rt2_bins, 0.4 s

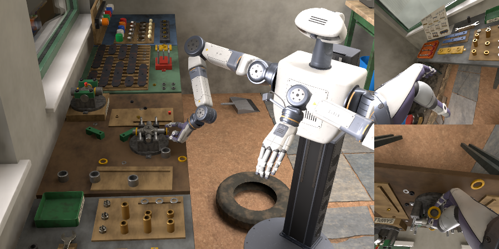R 297 -542 72, 26 -96 -13, 18 18 -97, 20, tips 15 23 125, 16 70 125, 7 45 63, -10 43 56, -22 42 51. L 476 73 302, 0 0 -100, -100 0 0, 96, tips 15 12 123, 21 -106 124, 4 -106 125, -13 -107 122, -28 -104 102. Base. Camera 1434 565 1085, -64 -56 -52, -66 75 1

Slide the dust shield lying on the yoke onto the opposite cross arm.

0 129 127 128 127 127 129 242 128 128 128 128 128 128 128 128 128 128 128 128 128 128 128 128 128 128 128 128 128 0 128 128 128 128 128 128 128 128 128 128 128 128 128 128 128 128 128 128
